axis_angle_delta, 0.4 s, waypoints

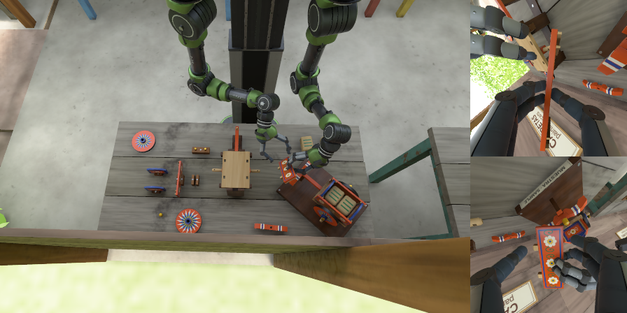R 390 106 205, 60 53 -60, -38 85 37, 66, tips 0 -42 145, 12 41 147, -12 41 147. L 455 149 228, 18 -82 -54, 57 54 -62, 2, tips 0 10 144, 12 -10 146, -12 -9 146. Base. Camera 811 -57 1302, -35 -2 -94, -2 100 -2

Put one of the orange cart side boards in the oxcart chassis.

right position: 1.4 -13.5 1.4; rotation: 0.38 0.11 -0.92 13.7; thumb: 0.0 0.0 0.0; index: 0.0 0.0 0.0; middle: 0.0 0.0 0.0
left position: 0.0 -1.7 0.3; rotation: -0.58 0.35 0.73 22.9; gripper: 0.0; thumb: 0.0 -2.1 -1.2; index: 0.0 1.8 -0.9; middle: 0.0 1.7 -0.8
base: 0.0 0.0 0.0
